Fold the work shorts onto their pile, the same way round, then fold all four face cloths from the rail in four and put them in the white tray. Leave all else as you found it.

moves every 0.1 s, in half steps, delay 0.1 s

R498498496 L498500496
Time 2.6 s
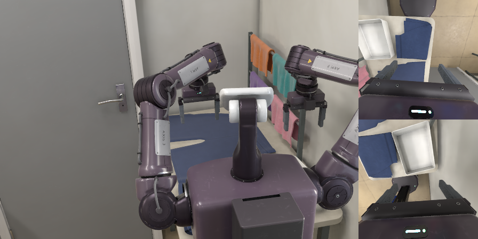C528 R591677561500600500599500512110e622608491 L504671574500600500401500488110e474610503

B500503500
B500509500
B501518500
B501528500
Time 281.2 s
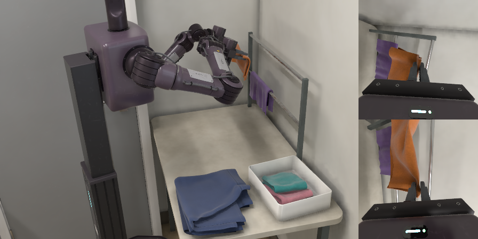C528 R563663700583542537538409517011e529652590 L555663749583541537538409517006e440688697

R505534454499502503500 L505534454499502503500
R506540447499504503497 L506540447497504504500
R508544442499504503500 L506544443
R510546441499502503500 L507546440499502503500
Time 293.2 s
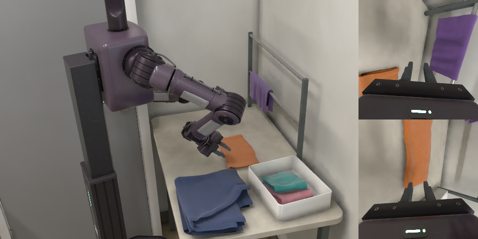C528 R534748638569568524564427522028e529655563 L551724721570562535559422519028e425693692

L566370617501494493500e600474513
L554372603499496494500e597468512
L542382584496498493500e587464511
L532394565496500493500e576462507
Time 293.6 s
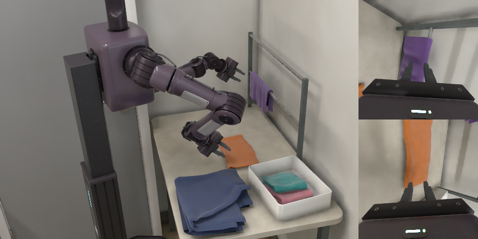C528 R534748638569568524564427522028e529655564 L566697746572558538555419521028e446687694

L523410549496502493500e563462508
L516430535495502494500e548468506
L508452520495502496500e536476504
L505474509
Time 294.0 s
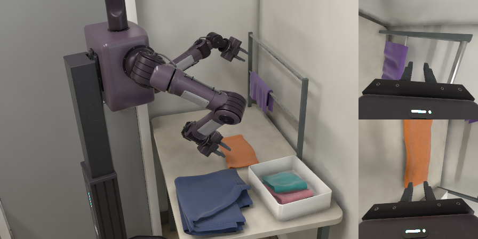C528 R534748638569568524564427522028e529655564 L571679757575556535551417523028e456680695

L501488502
hold
hold
hold
hold
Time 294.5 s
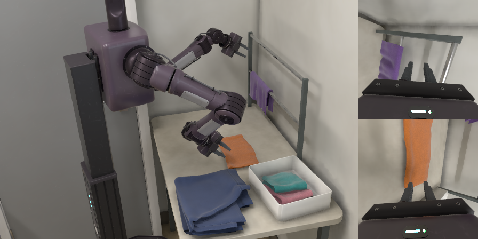C528 R534748638569568524564427522028e529655564 L571677757575556534551417523028e457680695

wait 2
Re501498502 L496498497
Re506490508
Re509486513
Re509484513
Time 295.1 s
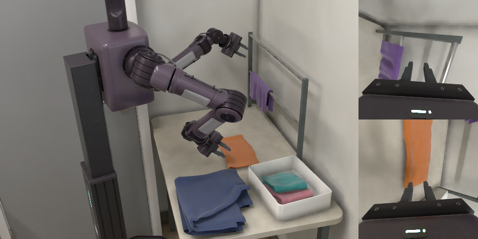C528 R534748638569568524564427522028e531653566 L571677757575556534551417523028e457680695

Re507486514
R500498500500502500538e505490513
R499496503501506502500e498504496
R501492506503510505500e490520476
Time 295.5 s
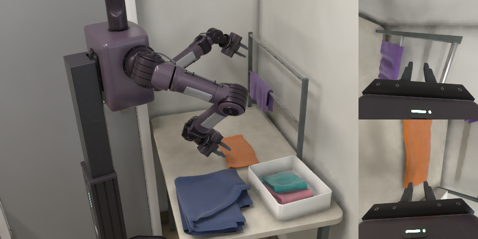C528 R534748639569568523565427521033e532651569 L571677757575556534551417523028e457680695

R503490505504514507500
R504488507505516509500
R503488510505518509500
R504488512506518508500
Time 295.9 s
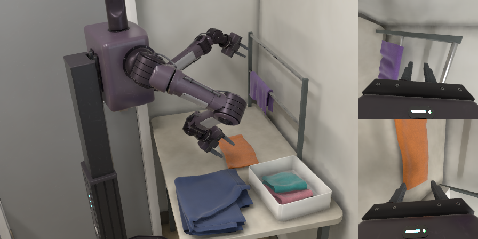C528 R535745641567572517572431510066e527658561 L571677757575556534551417523028e457680695

R506488511506520508500
R505488513507520510500
R505490513507522510500
R505490513507524510500
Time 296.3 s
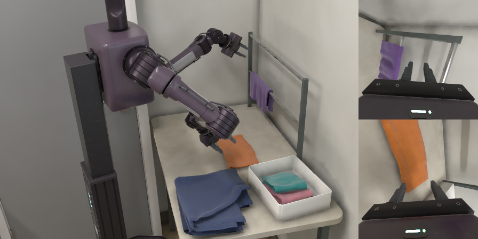C528 R536743644564576510577436495066e519668556 L571677757575556534551417523028e457680695

R506490515508524511500
R506492515508526511500
R506492515508528511500
R507492517507526514500
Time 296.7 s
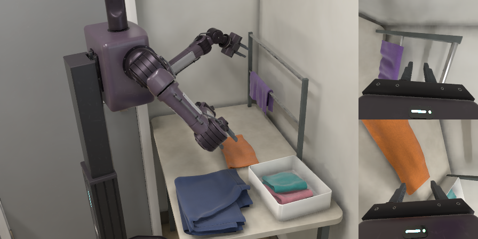C528 R538742647558582502580445475066e509678557 L571677757575556534551417523028e457680695

R507494517509528513500
R507496517509530513500
R506496520509528513500
R505496518509528513500
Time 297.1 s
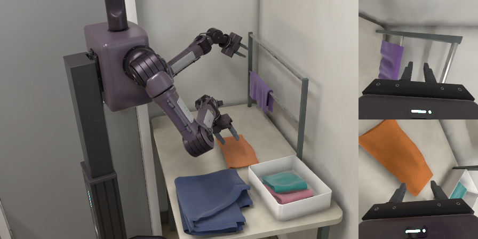C528 R540741651548588496578456455066e499686564 L571677757575556534551417523028e457680695

R507496517509530513500
R507498517509530513500
R507500517509530513500
R507500517509530513500
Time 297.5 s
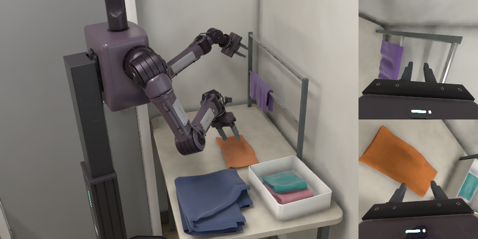C528 R541741655537593493569468435066e492690573 L571677757575556534551417523028e457680695

R506504520509530513500
R506506520507528514500
R505508518507528514500
R505512518508528511500
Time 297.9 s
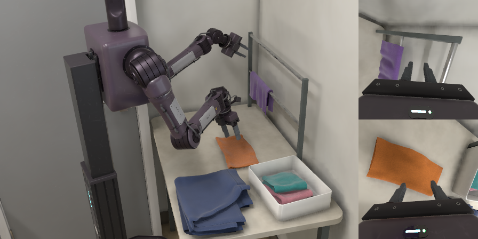C528 R543743660524597492555479419066e489690583 L571677757575556534551417523028e457680695

R507514517508526511500
R506514515508526511500
R505514513508526511500
R503516510508524511500
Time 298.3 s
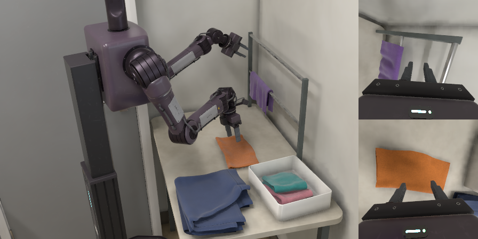C528 R544746664513599494539489408066e487689591 L571677757575556534551417523028e457680695

R501518511507522510500
R500518509507522510500
R501520506506518508500
R502524504505514506500
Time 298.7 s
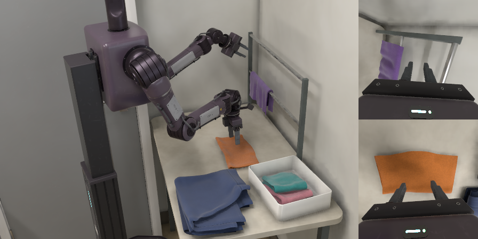C528 R545751666505600497524496403066e486688596 L571677757575556534551417523028e457680695

R502532504505512504500
R499538503502508504500
R500538500502508504500e518488513
R500536500504506503500e519488510
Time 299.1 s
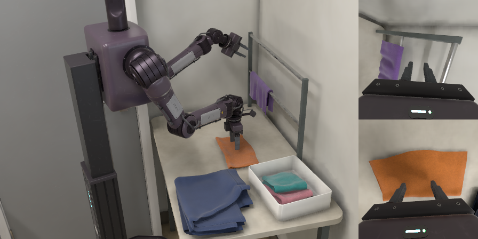C528 R545759667501600499516499401066e487687599 L571677757575556534551417523028e457680695

R500526500503504501500e515490508
R497516499e513492507
R498510496
R498508496
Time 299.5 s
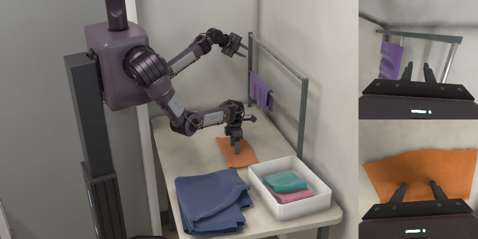C528 R545764667500600500515500401066e489686599 L571677757575556534551417523028e457680695

R498508496
R498510496
hold
hold
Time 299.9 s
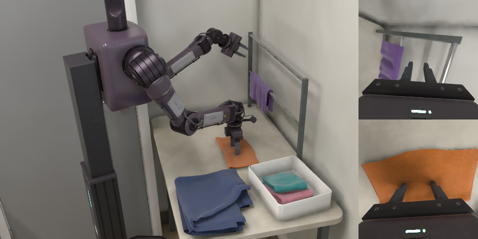C528 R545764667501600500515500401066e490685600 L571677757575556534551417523028e457680695

R498508496500500500490
R498508496500500500490
R498508496500500500490
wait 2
R497510495501500502490
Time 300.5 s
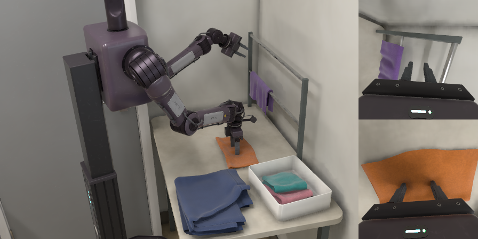C528 R546764668501600500515500401056e490685600 L571677757575556534551417523028e457680695

R497508495501500502490
R497508495498500501490
R497510495498500501490
R497508495500500500500
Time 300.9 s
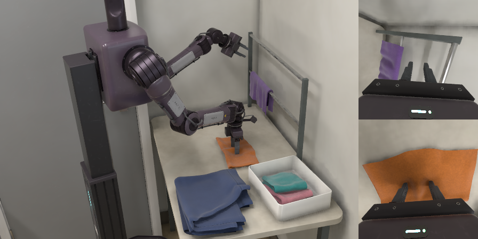C528 R546764668500600500515500401048e490685600 L571677757575556534551417523028e457680695

R495508494500500500490
R495510494500500500490
R496508493500500500490
R496508493500500500490
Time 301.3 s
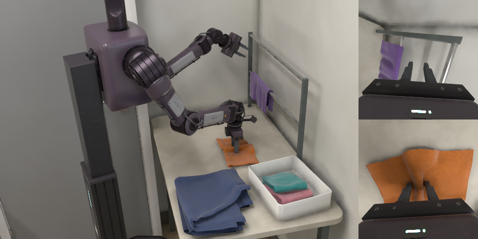C528 R546764668501600500515500401031e490685600 L571677757575556534551417523028e457680695

R495510496498500501490
R495510496498500501490
R495510494501500502491
R495510494501500502491
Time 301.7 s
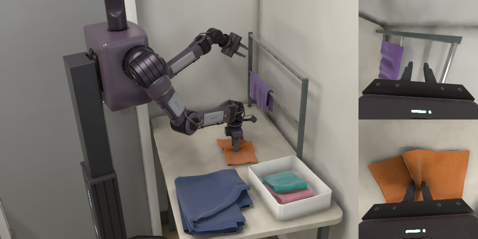C528 R546764668501600500514500401014e490685600 L571677757575556534551417523028e457680695

R495510494498500501493
R495510494498500501493
R495512494500500500495
R495512494501500502495
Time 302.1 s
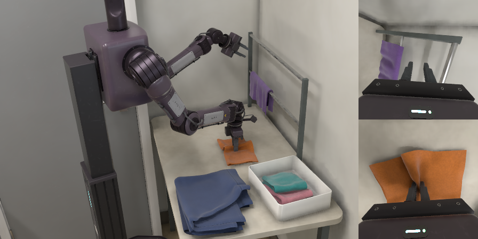C528 R546764668501600500514500401009e490685600 L571677757575556534551417523028e457680695

R495512494501498502495
hold
R495512494498500501500
hold
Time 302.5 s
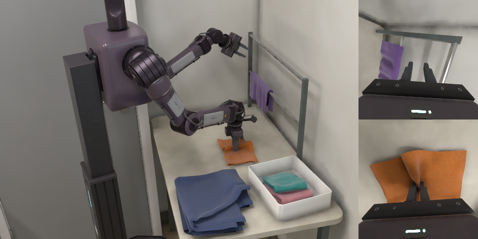C528 R546764668501600501515500401009e490685600 L571677757575556534551417523028e457680695

hold
R495502494
R495492494
R495482496
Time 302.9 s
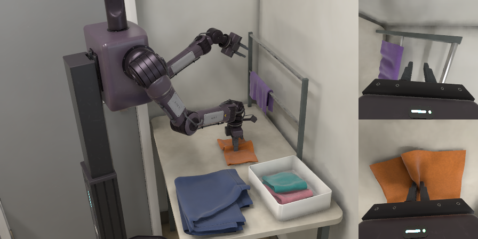C528 R546763667501600500515500401009e489686599 L571677757575556534551417523028e457680695

R496472497
R496466497
R496464497
R498462496
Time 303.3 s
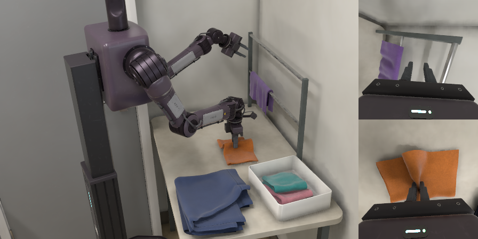C528 R545757667500600500515500401009e487687598 L571677757575556534551417523028e457680695

R501460497
R501458497501498497500
R500456496500498496500
R504452491502498495500
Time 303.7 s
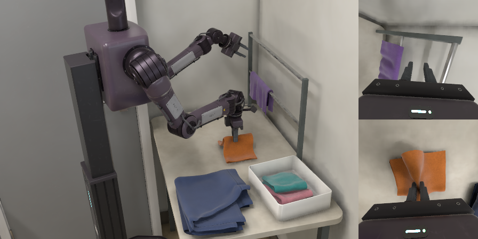C528 R546749667502600500515500401009e486688597 L571677757575556534551417523028e457680695

R510448488501498493500
R514448484500498491500
R518452482502498490500
R520462478503496492500
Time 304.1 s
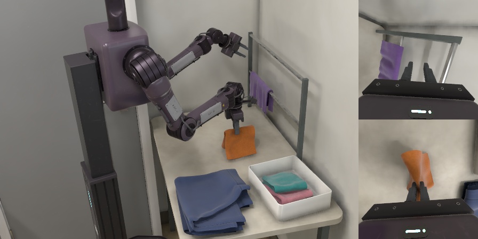C528 R548737665508600501517500401009e486689594 L571677757575556534551417523028e457680695

R519470476501496493500
R519478476501496493500
R522484473
R523488470501498497500
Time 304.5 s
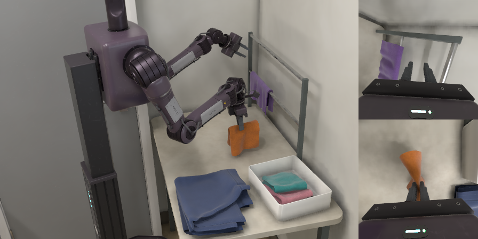C528 R553732660513599502519500402009e486690591 L571677757575556534551417523028e457680695

R524490469502496495500
R525490466
R523492463501496497500
R523492463501498497500
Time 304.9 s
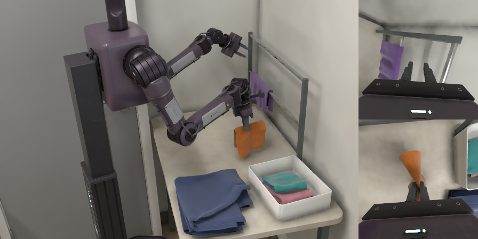C528 R559730653515599503520500402009e486690588 L571677757575556534551417523028e457680695

R523494463500498496500
R524494465500496496500
R524494465
R521496466501498497500
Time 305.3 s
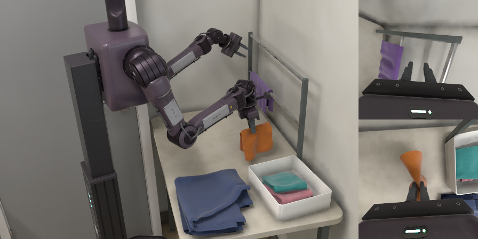C528 R564728645518598504522500403008e487691586 L571677757575556534551417523028e457680695

R519498467501498497500
R518498470501498497500
R516498474501498497500
R510498484
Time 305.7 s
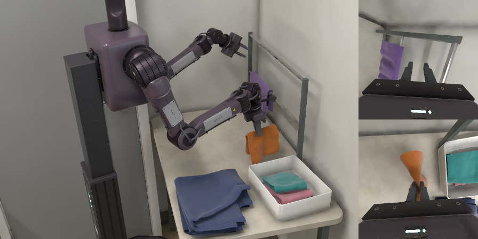C528 R569728639519598505523500403008e486691584 L571677757575556534551417523028e457680695

hold
hold
hold
hold
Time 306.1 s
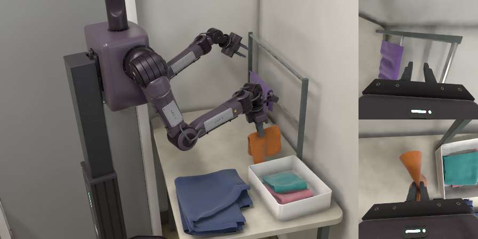C528 R570728638520598505523500403008e487691584 L571677757575556534551417523028e457680695

hold
hold
hold
hold
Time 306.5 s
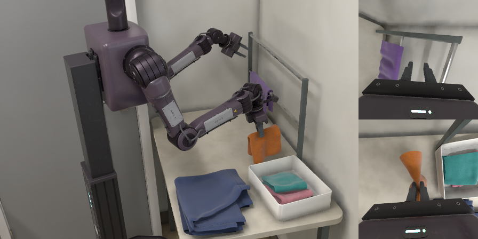C528 R570728638520598505523500403008e487691584 L571677757575556534551417523028e457680695

hold
hold
hold
hold
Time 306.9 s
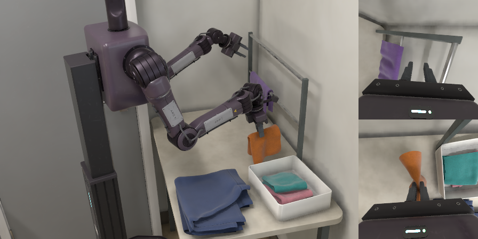C528 R570728638520598505523500403008e487691584 L571677757575556534551417523028e457680695

hold
hold
hold
hold
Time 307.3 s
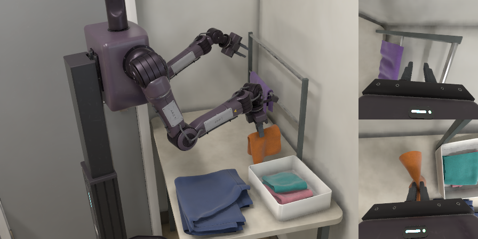C528 R570728638520598505523500403008e487691584 L571677757575556534551417523028e457680695

hold
hold
hold
hold
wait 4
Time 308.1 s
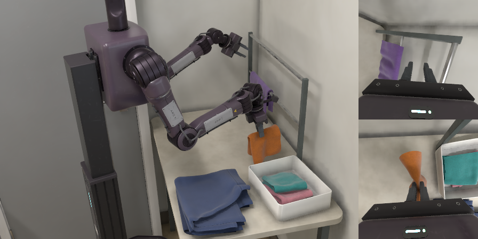C528 R570728638520598505523500403008e487691584 L571677757575556534551417523028e457680695

hold
R500498491502498499500
R502498483
R505500479503498501500
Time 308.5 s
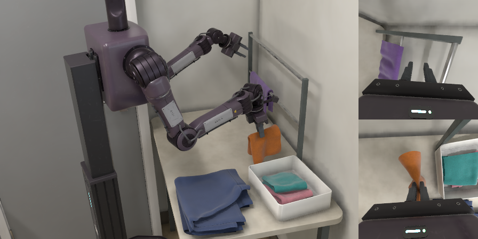C528 R571728636520598506523501403008e486691583 L571677757575556534551417523028e457680695

R506500477
R507498474503498501500
R507498474503496501500
R507500474e497502495
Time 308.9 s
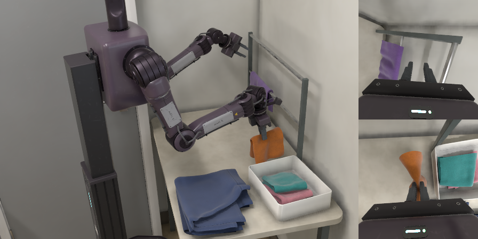C528 R573728631519598508525503403008e484692584 L571677757575556534551417523028e457680695

R507500471502498499500
R507500467502498499500
R509500466502496499500
R509502466503496501500
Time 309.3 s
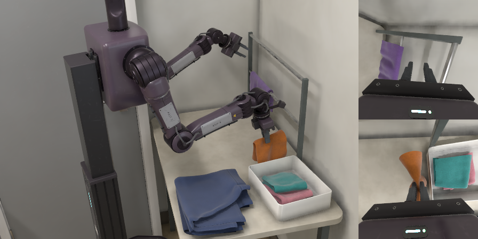C528 R575729624519598509526504404008e483692583 L571677757575556534551417523028e457680695

R509502466504498500500
R508502464505498502500
R508502464506498503500
R510502463509498504500
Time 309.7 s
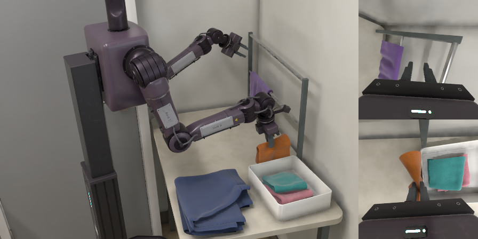C528 R577730616517598513527509404008e482692585 L571677757575556534551417523028e457680695

R511504460509498504500
R509508461510498506500
R509510461510498506500
R509510461512498505500
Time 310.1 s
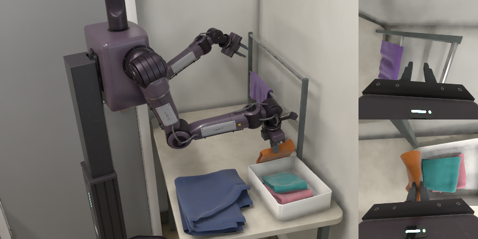C528 R580732608512597521528517405008e483691589 L571677757575556534551417523028e457680695

R508510460512498505500
R509512461510498506500
R509514461510498506500
R509514461510500506500
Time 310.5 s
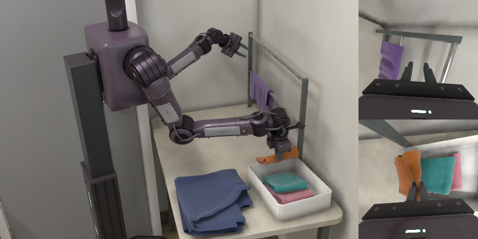C528 R582735599508595529528525407008e488689592 L571677757575556534551417523028e457680695

R508514464512500505500
R506514465512498505500
R505514466511498508500
R507514467512498510500
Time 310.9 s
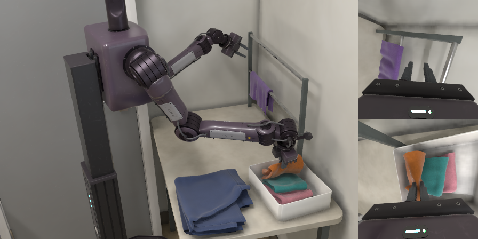C528 R584738592503593536527534410008e494686592 L571677757575556534551417523028e457680695

R508516469514498509500
R506518472513498507500
R504516473513498507500
R505514475513498507500
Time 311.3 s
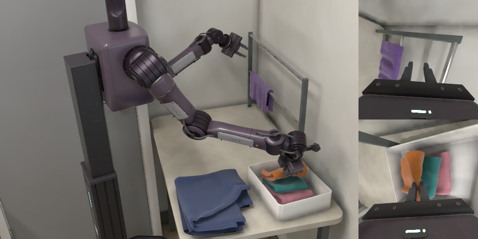C528 R586743585496589545526545414008e503683588 L571677757575556534551417523028e457680695

R505514475511500508500
R504514478510500506500
R504510478510500506500
R503510480509498504500
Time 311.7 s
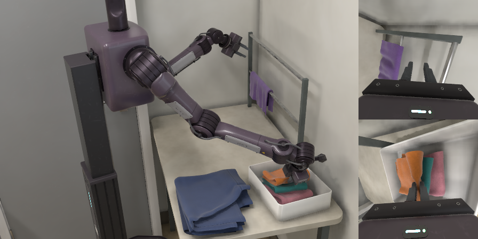C528 R588746580491585552524552418008e510679581 L571677757575556534551417523028e457680695

R501508481509498504500
R501508484509500504500
R501504486
R498502492503500501500
